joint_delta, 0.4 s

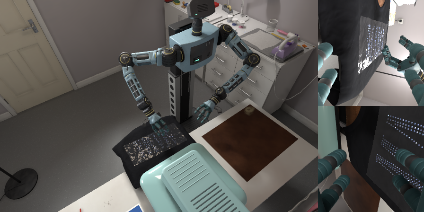R joints 88 129 -125 121 -66 14 -51, 335 -476 905, 75 13 -64, -63 -11 -76, 56, tips 19 -36 131, 19 36 131, -19 36 131, -19 -36 131. L joints 67 13 -110 94 -39 -8 -74, 373 -213 908, 14 -93 -35, 5 -34 94, 89, tips 19 53 131, 19 -53 131, -19 -53 131, -19 53 131. Torso joints 736. Camera 995 -824 1991, -59 31 -74, 53 85 -7

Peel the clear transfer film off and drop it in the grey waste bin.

R505500495498503502492501t500500500i500500500m500500500r500500500 L499497500498500499500501t500500500i500500500m500500500r500500500
